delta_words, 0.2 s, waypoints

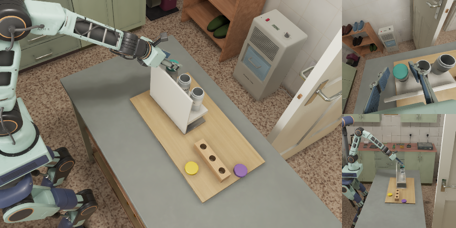R 76 903 857, 57 69 44, 61 0 -79, 66. Base. Camera 1142, 7 83 56, 100 -8 0

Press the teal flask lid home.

R right 1 up 2 near 1 tipaway 0
